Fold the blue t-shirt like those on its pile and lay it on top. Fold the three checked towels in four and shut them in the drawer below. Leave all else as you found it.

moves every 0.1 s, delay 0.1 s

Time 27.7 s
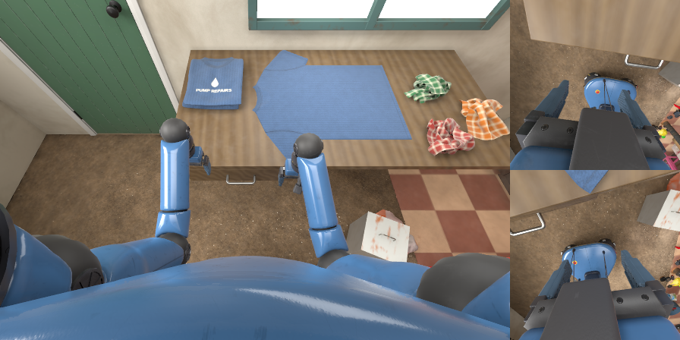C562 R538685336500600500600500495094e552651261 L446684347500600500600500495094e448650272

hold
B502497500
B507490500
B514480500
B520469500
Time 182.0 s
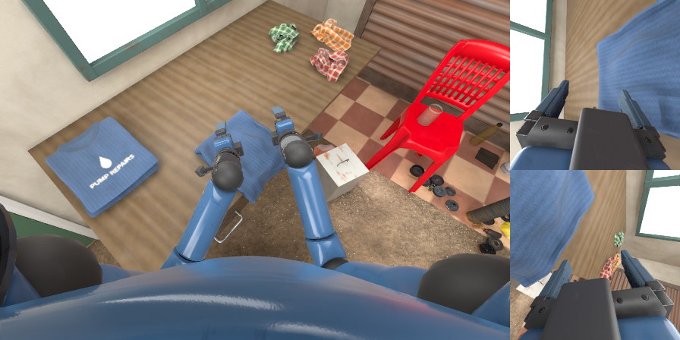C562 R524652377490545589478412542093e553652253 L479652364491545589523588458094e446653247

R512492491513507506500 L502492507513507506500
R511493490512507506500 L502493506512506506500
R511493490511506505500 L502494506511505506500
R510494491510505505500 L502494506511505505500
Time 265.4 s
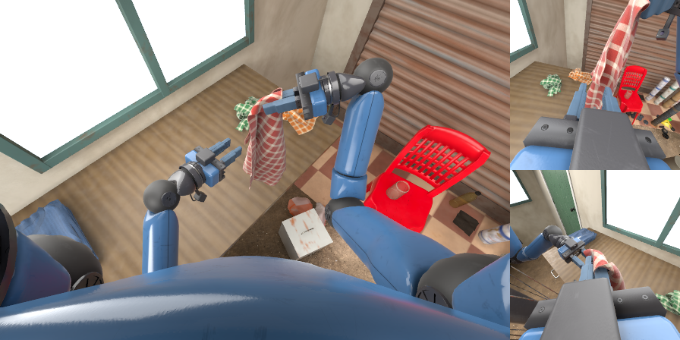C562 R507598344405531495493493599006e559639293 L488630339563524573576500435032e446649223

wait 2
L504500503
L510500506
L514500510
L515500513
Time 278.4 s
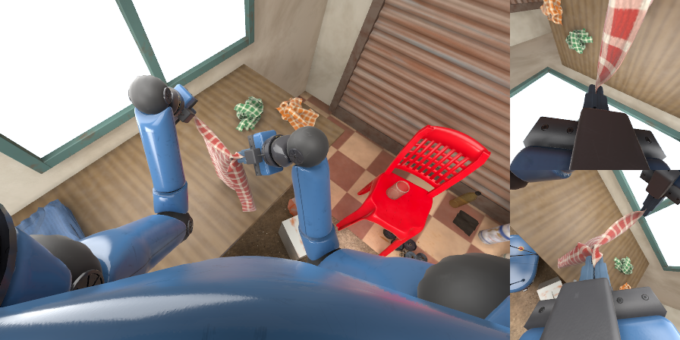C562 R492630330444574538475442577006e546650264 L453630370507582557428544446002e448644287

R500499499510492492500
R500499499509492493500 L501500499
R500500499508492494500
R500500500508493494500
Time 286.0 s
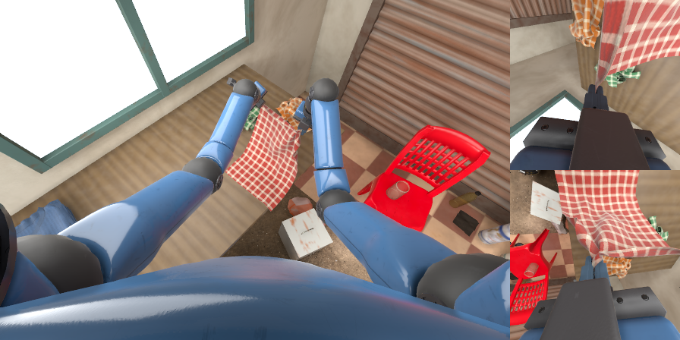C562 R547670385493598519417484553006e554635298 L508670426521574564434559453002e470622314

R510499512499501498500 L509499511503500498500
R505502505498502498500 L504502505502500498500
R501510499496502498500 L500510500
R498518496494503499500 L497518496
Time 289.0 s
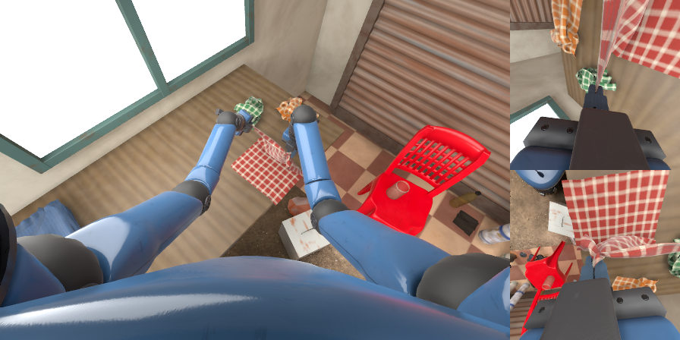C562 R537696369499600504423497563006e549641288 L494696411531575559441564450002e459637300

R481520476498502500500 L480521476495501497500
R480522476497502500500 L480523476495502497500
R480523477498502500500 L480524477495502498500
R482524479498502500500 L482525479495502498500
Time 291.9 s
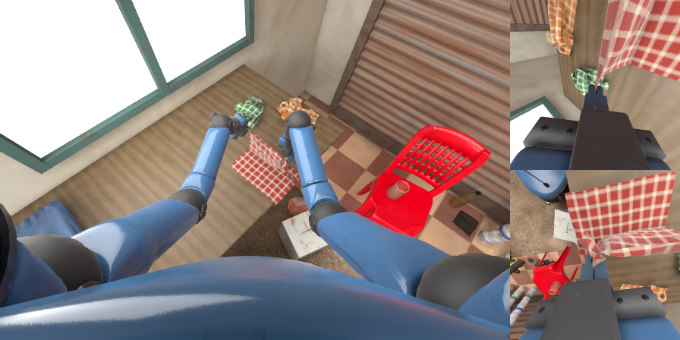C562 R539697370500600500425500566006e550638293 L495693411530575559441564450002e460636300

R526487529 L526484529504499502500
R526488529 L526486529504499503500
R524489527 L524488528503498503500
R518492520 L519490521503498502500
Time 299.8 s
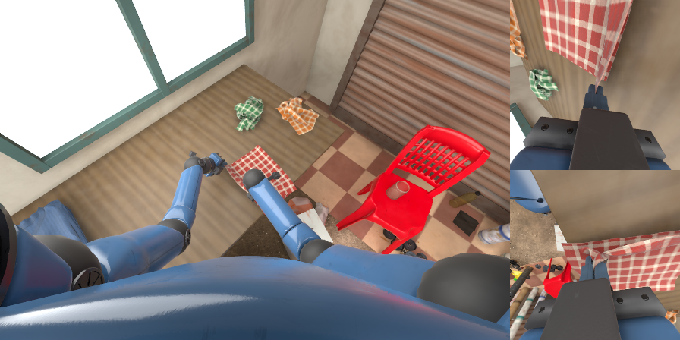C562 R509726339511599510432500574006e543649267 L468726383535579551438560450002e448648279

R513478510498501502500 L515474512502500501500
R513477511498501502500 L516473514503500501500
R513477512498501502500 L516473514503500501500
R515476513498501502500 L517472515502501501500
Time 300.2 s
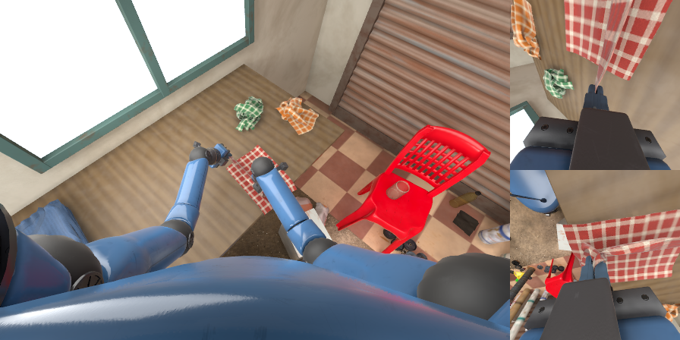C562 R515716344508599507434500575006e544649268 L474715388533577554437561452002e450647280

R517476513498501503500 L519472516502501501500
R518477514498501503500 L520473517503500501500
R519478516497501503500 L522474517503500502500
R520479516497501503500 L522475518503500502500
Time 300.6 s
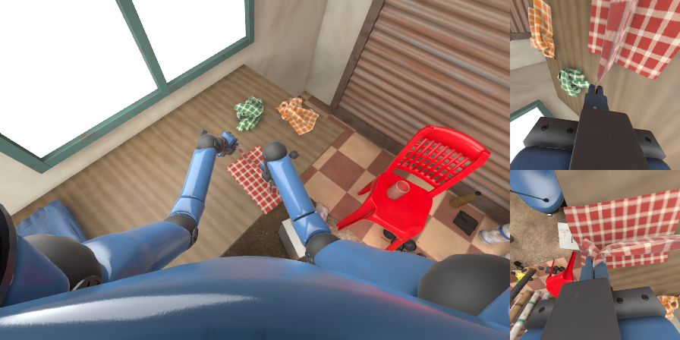C562 R522706350504600504435500576006e546647273 L483703395532576557436561454002e453645285

R521480517498501502500 L523477519503500501500
R523481519498501502500 L524479520503500501500
R527482523498502501500 L528480523504500502500
R532483525 L532481526504500502500
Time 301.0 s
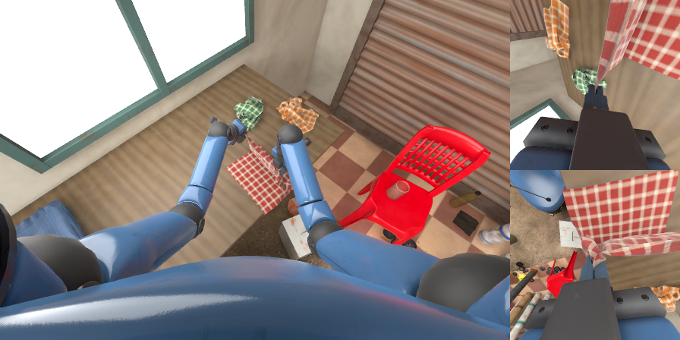C562 R532697358500600500436500577006e549644281 L493693404530574560434562457002e459641293

R535484527500501500500 L534482528503500502500
R535486527500501500500 L533483527503499502500
R529489523500502500500 L527486522504499503500
R520492516 L519492515504500502500
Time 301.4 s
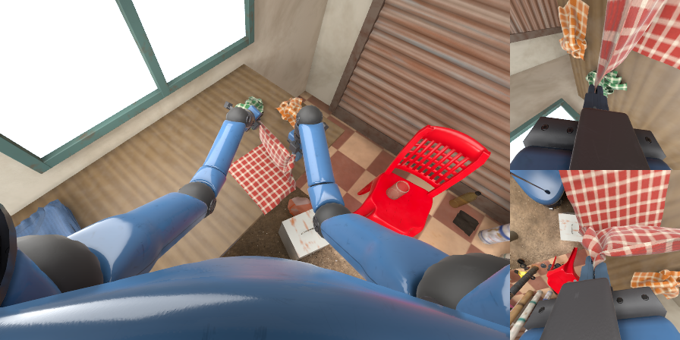C562 R547691370500600499438500578006e553639291 L507685416527572564432561459002e467632304

R508499506 L508500506
R499506499 L499507499
R494513494 L493513495500501499500
R491517493501500499500 L490518493499501498500
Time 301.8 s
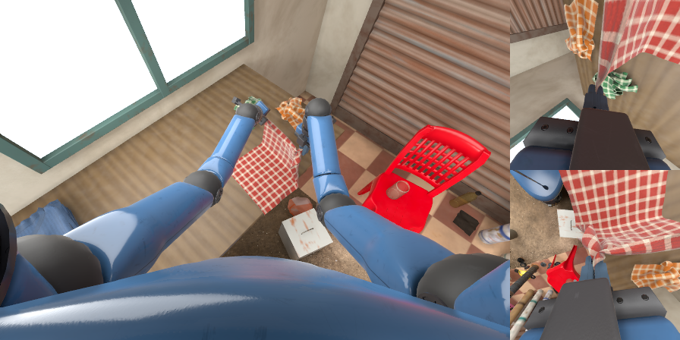C562 R550692372500600499438500579006e553639292 L510687418526571566431562461002e468630305

R488518491502500498500 L488520490498501498500
R486517489503501497500 L485520487497501499500
R482517485503501497500 L481520483497501499500
R478517483503500497500 L478520481497501499500
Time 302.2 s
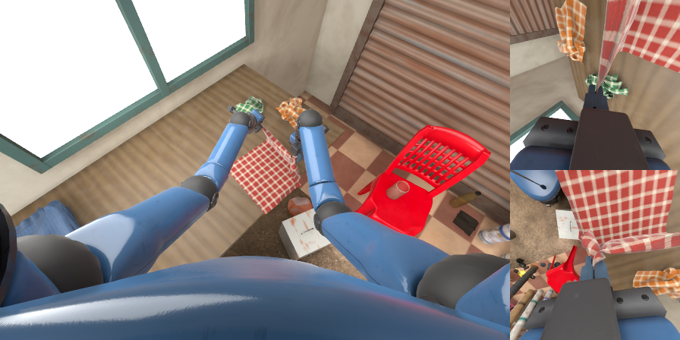C562 R544700368503600502439500579006e550642285 L505695413529572563432562460002e464635301

R477518482503500497500 L477520481497501499500
R479518483502500497500 L478521482497501498500
R480520484502500497500 L479524483497501498500
R480522484502500497500 L480525484497501498500
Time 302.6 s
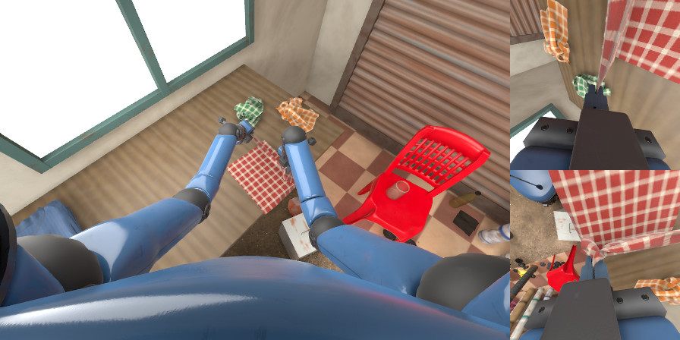C562 R535708361508600506439500579006e548646278 L495705406532574559433562458002e458639296

R481523484502500498500 L481524485497501498500
R482522485502500498500 L482524484497502498500
R482520486502500498500 L482522485497502498500
R483517487502500498500 L482521485497501498500
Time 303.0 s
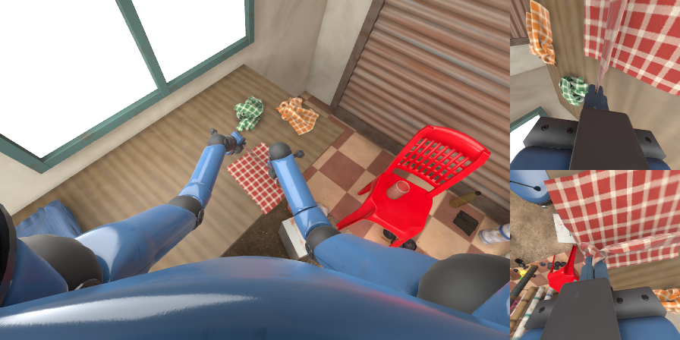C562 R526718354512599509439500579006e545647273 L486716399535576555434562457002e454641293

R485516487 L483519486498501498500
R485514488501500499500 L485517487498501499500
R486513489 L485514488
R487512490501500499500 L486514488498500500500
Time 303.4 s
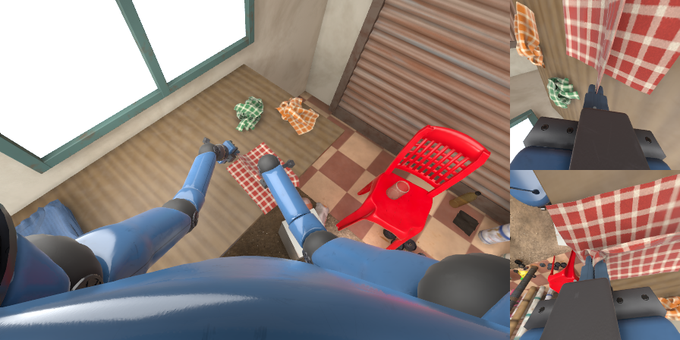C562 R520725348514598511439500579006e543648271 L479724393538577551435562455002e451642291

R488510491 L487513489
R489509491 L487511490498500500500
R490508492501500500500 L488510490498501499500
R490507493 L490509492
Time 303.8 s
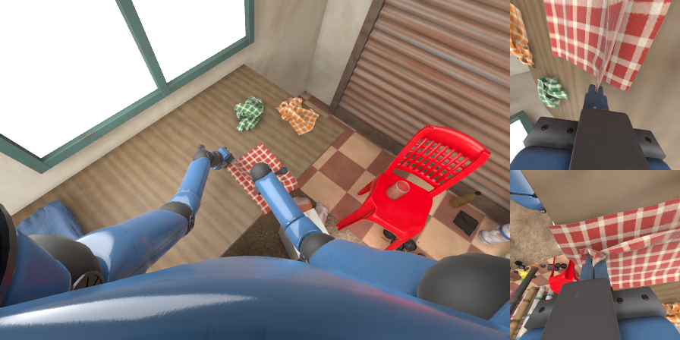C562 R515730345515598512439500579006e541648270 L473729388538578549435560454002e449643290

R491506493500500499500 L490508493499500500500
R492505494 L491507493499500500500
R496503497 L495504495
R499501499
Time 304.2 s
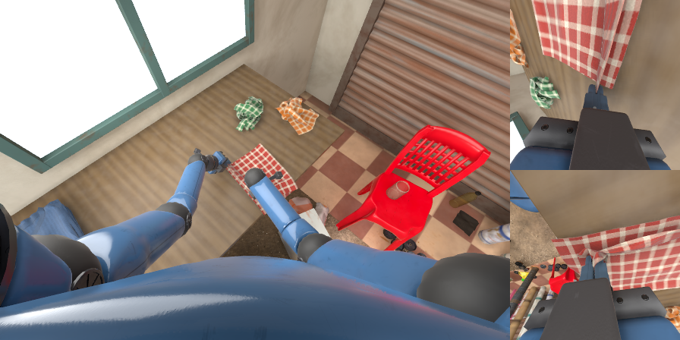C562 R511732342516598512439500579006e540648270 L469733385539579548435560453002e447643289

L500499500
hold
hold
hold
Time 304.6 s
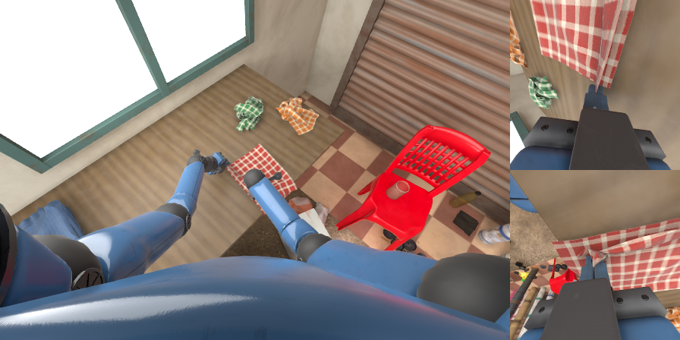C562 R511732342516598512439500579006e540648270 L469733385539579548435560453002e447643289

R500499500
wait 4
R501499499500500500506 L500499500500500500510
R501499498500500500513 L499498500500500500512
R502500496 L499497499
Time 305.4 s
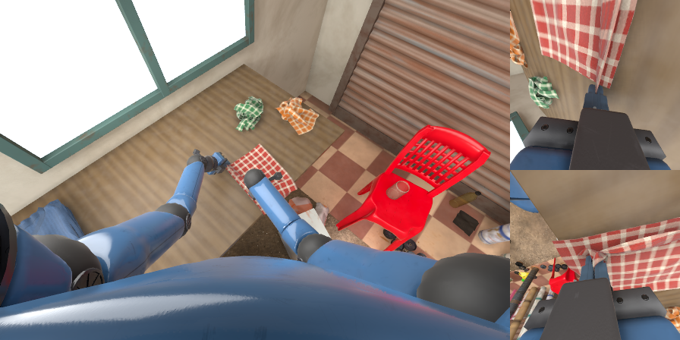C562 R511732341516598512439500579006e540648269 L469733385539579548435560453002e447644289

R503500495500500500527 L499496499500500500522
R503500495 L499496499
R503500495500500500524 L498495500
R503499494 L495495503
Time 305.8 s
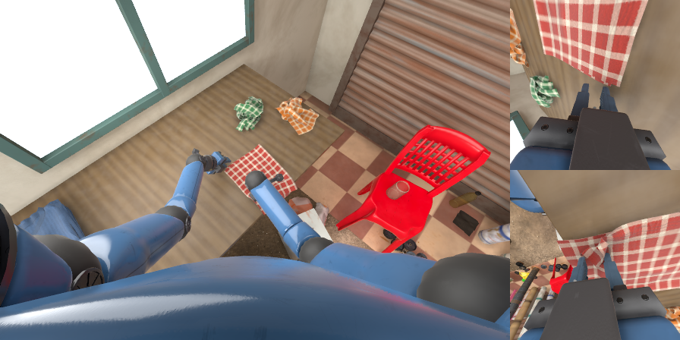C562 R512732339516598512439500579043e542649267 L468731385539579548435560453024e447644287

R503499494500500500508 L492494506
R502499494 L489494509
R502498494500500500506 L487495511
R502498495 L487495511
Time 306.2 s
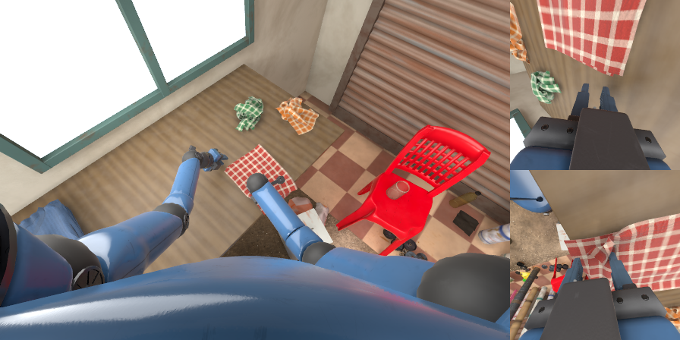C562 R513732337516598512439500579057e543650264 L464729388539579548435560453024e445643291

R501499496 L489495509
R501499497 L494498505
L498499501
L500500499
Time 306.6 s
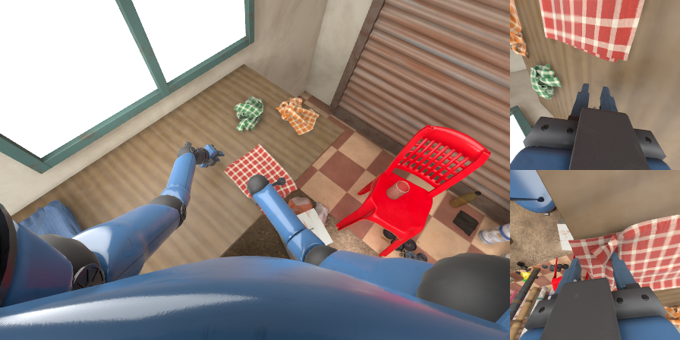C562 R514731335516598512439500579057e544650263 L461727391539579548435560453024e444641294

hold
L502500499
R500499502500502501500 L507500495498500503500
R500498504499504502500 L512500489496500506500
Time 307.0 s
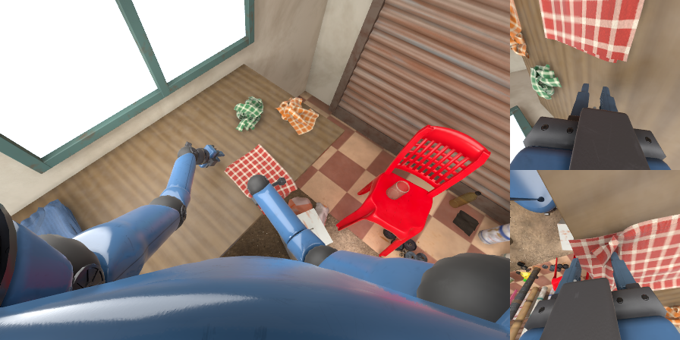C562 R514731336516598512440500580057e544650263 L462728390537580547434559453024e445642293

R500497506498506503500 L516499486494499509500
R500498506498507503500 L519499484493498510500
R500498506498508503500 L520499483493498511500
R500498507498509504500 L519500482492499512500
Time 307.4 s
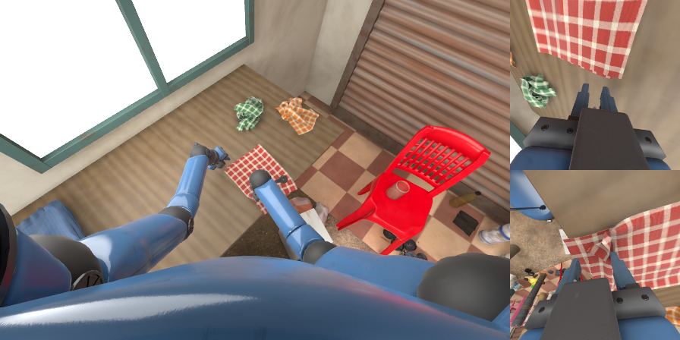C562 R514730339512599508448500586057e543649267 L470727383524589539428543446024e450645286

R500498507498510505500 L519500483492499513500
R500499506498510505500 L518501483491498514500
R500499505498511505500 L515501485490498514500
R499499504497511505500 L512500488490498514500
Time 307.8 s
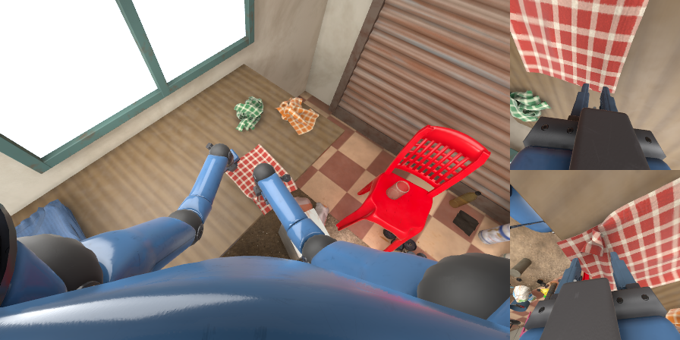C562 R514730341506600503463499593057e543648270 L477728376504596527422520440024e457644287

R499500502497510505500 L509500492491498514500
R499500502498508504500 L505500494492499512500
R499501501499505502500 L503502497495499507500
R500503500 L503505499
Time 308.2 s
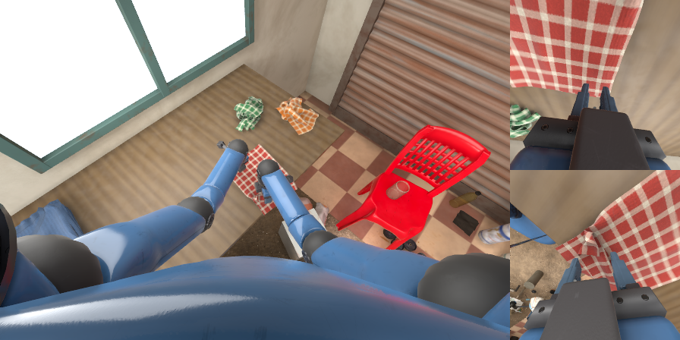C562 R513730342500600500474500597057e543647272 L480728373487598516422500437024e463640294

R500505499 L502507500
R500505499 L501509501
R500505499 L501510501
R500506500 L501510500
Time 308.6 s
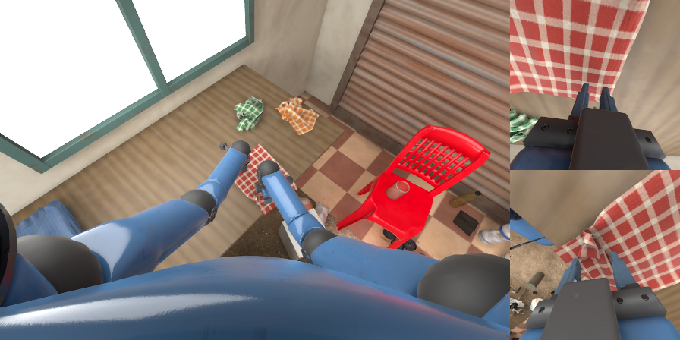C562 R514732342500600500474500597057e543647273 L481732373486598516422500437024e465637297

R500506500 L501509500
R500505500 L501508499
hold
R500500500500500500497
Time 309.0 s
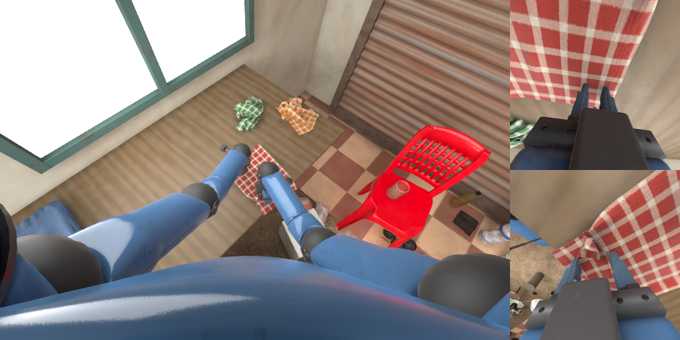C562 R513734342500600500474500597057e543647274 L481735373486598516422500437024e466635300

R500500499500500500490
R500500500500500500490
R500500500500500500490
hold
R500500500500500500510
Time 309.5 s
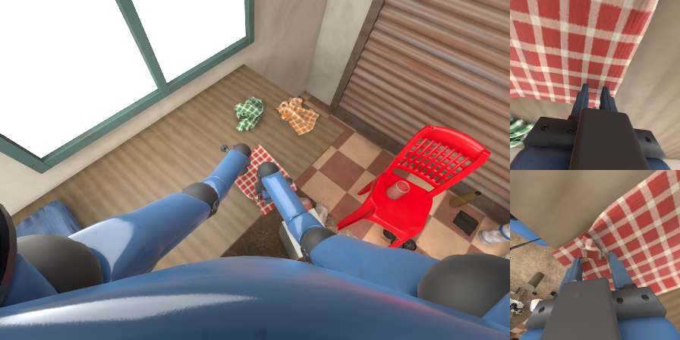C562 R513734342500600500474500597047e543647274 L481735373487598516422500437024e466635300

hold
hold
hold
R500499495
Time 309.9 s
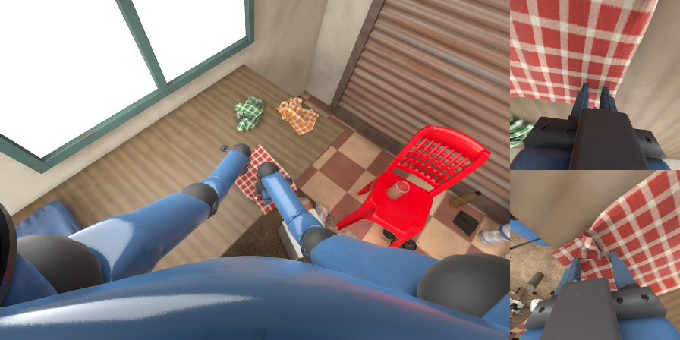C562 R513735342500600500474500597057e543647274 L481735373487598516422500437024e466635300

R500499489
R500500484
R500500481
R500500478
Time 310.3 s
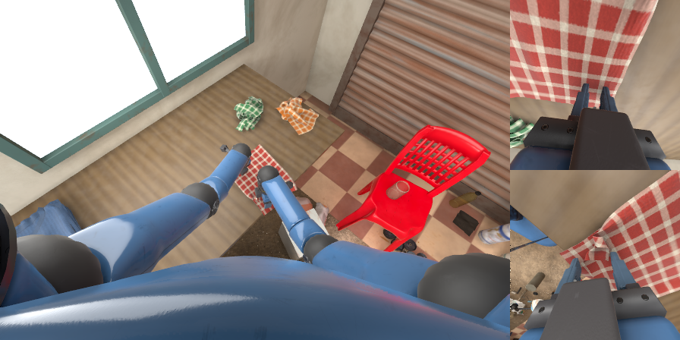C562 R513734336500600500474500597057e545649267 L481735373487598516422500437024e466635300

R501500477
R501501474
R501501472
R502501471
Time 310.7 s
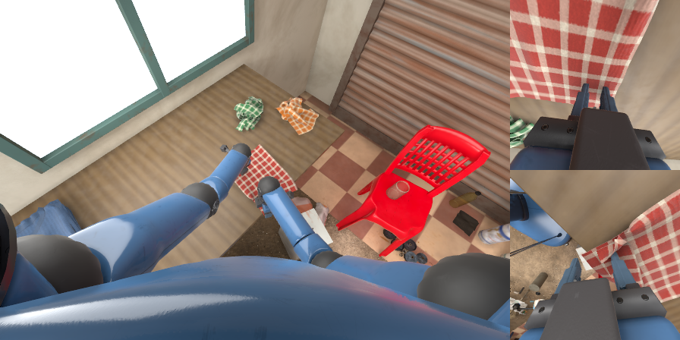C562 R514735325500600500474500597057e549652257 L481735373487598516422500437024e466635300

R502500470
R501499473
R501498479
R501496484
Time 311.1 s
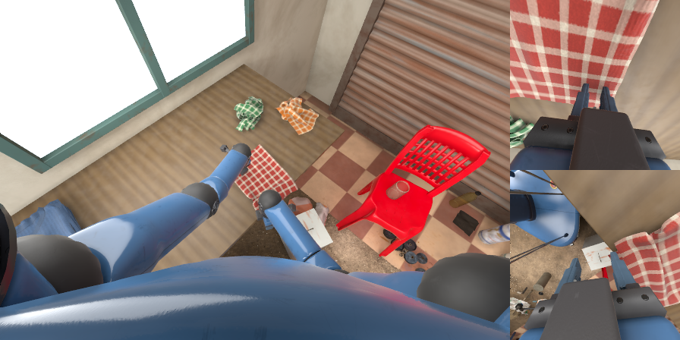C562 R514734313500600500474500597057e553653248 L481735373487598516422500437024e466635300

R501493489
R501495494
hold
hold
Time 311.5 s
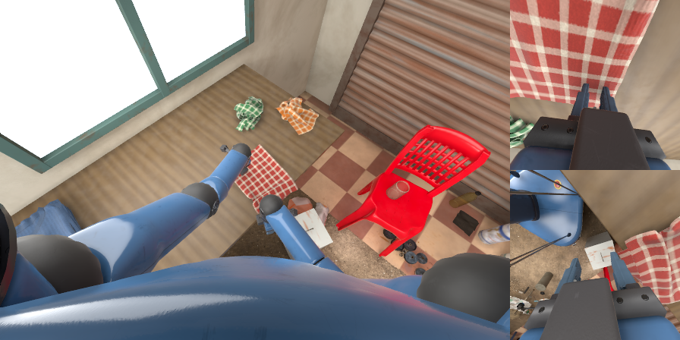C562 R515732310500600500474500597057e555653245 L481735373487598516422500437024e466635300

hold
R499499512500497500500
R499498524500495500500
R499497531500493500500
R500497532500491500500
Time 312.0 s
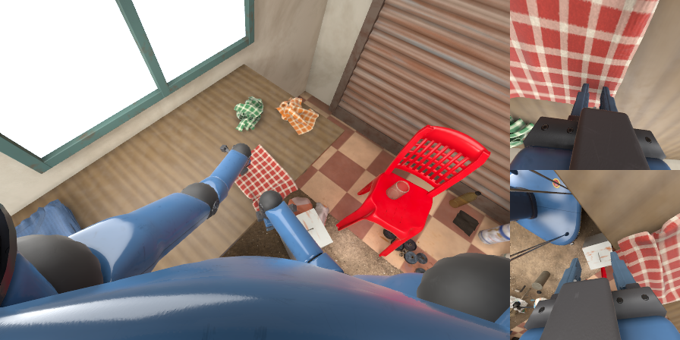C562 R514732317500600500469500595057e552652251 L481735373486598516422500437024e466635300

R500498528500490500500
R500499521500490500500
R500502511501492500500
R500506504501496500500
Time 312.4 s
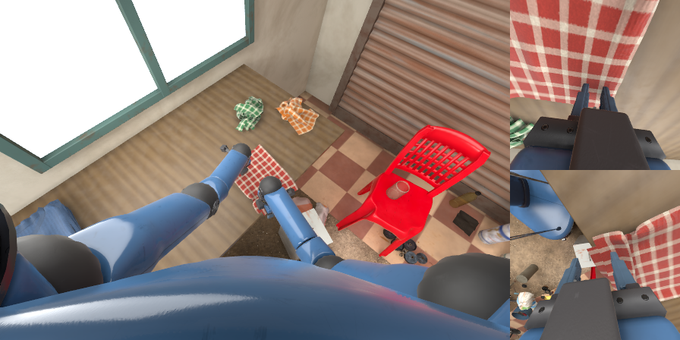C562 R514731328500600500456500590057e548651259 L481735373487598516422500437024e466635300

R500510501500498500500
R500511500
R500507500
hold
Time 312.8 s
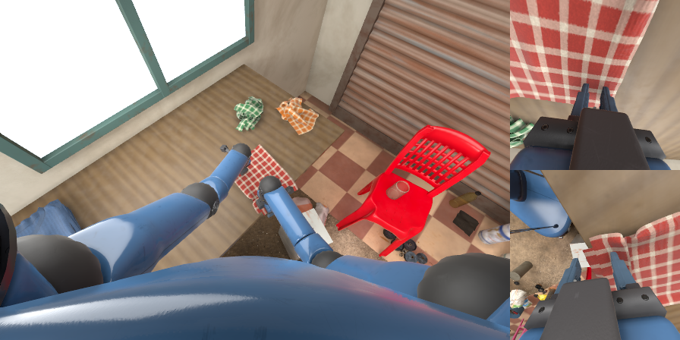C562 R515736328500600500453500588057e548651260 L481735373487598516422500437024e466635300

hold
hold
R502500498
R505500496
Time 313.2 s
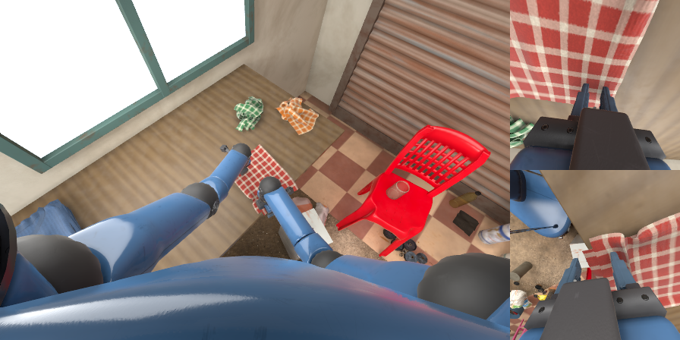C562 R515736328500600500453500588057e548651260 L481735373487598516422500437024e466635300

R508500494
R508500494
R507500495
R507501495
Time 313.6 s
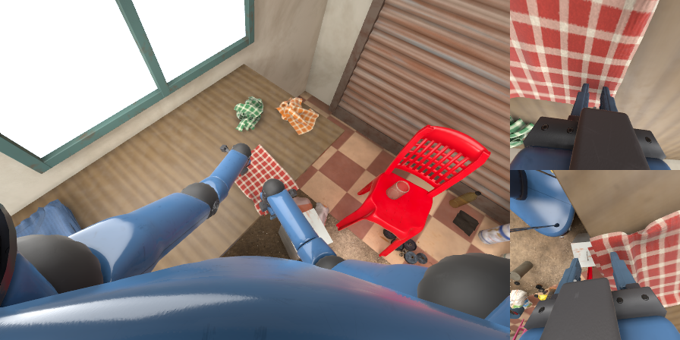C562 R518736325500600500453500588057e550652257 L481735373487598516422500437024e466635300

R506500496
R504499498
R502493499
R501486499
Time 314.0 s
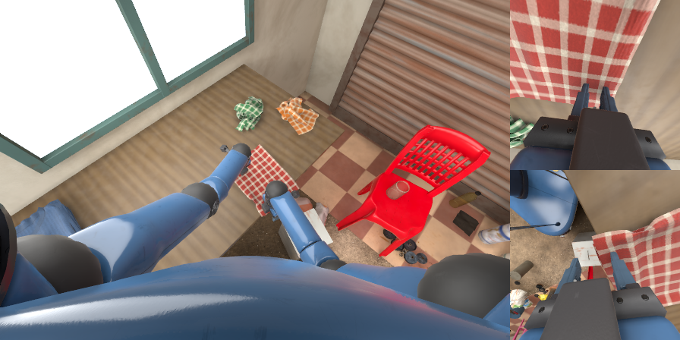C562 R520734324500600500453500588057e551652254 L481735373487598516422500437024e466635300

R503481500
R505480501
R506481501
R507484500
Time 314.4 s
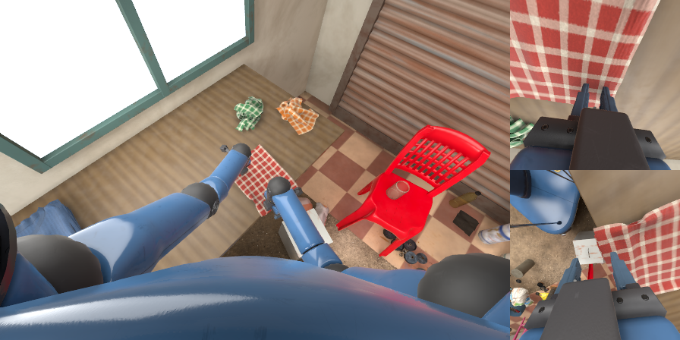C562 R522726324500600500453500588057e552652252 L481735373487598516422500437024e466635300

R505491500
R501497501
hold
hold
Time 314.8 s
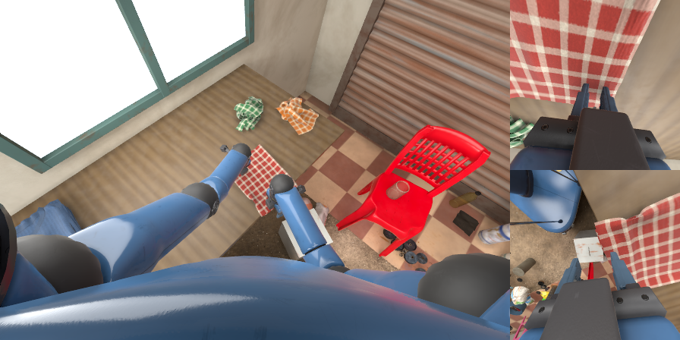C562 R523724324500600500453500588057e553652251 L481735373487598516422500437024e466635300

R504495500501504501500 L500497501
R510489500502508502497 L500493501
R513486499502510503500 L500489501
R515484498503511503500 L500487500
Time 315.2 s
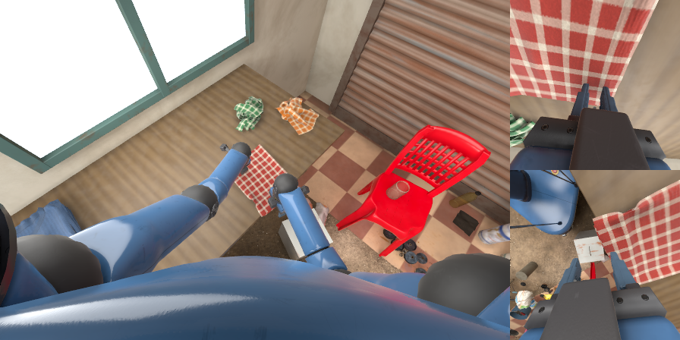C562 R526720324497600502462497592057e554653248 L481733373487598516422500437024e465637297

R517482499503513503500 L500487500502501499500
R518481499503514503497 L500486502504502498503
R520479500503515503500 L500486504506503498500
R521478500504516504500 L500485508507504497505
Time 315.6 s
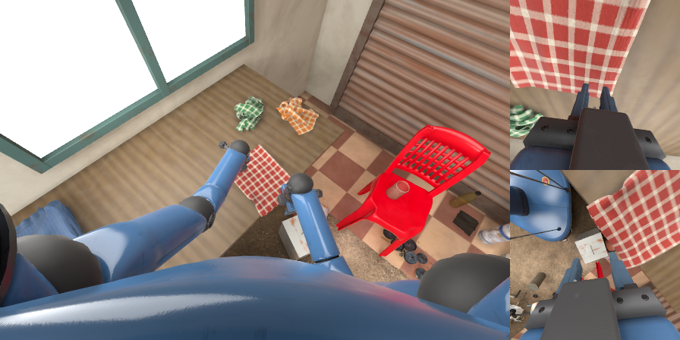C562 R534711324493599508483491598053e556653241 L481726374489597522421505439027e463641291

R522477499504517504500 L499484513508505496500
R522476499504517504497 L498483517509505496500
R523476500504517504500 L498484520509505497500
R523476500504517504500 L498484524509505497504
